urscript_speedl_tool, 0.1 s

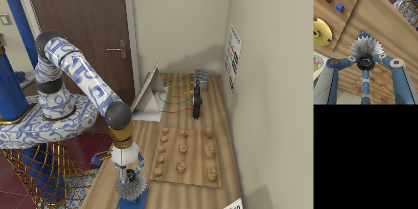R -116 581 453, 0 100 0, 8 0 100, 37, tips 0 -26 146, 23 14 146, -24 14 146. Base. Camera 1553, -2 55 84, 100 3 0

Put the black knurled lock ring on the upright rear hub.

speedl(in_tool([0.004, 0.001, 0.009, 0.00, 0.00, 0.00]), a=5)
rq_move(215)
set_thumb([0.000, 0.000, 0.000])
set_index([0.000, 0.000, 0.000])
set_middle([0.000, 0.000, 0.000])
set_base([0.000, 0.000, 0.00])
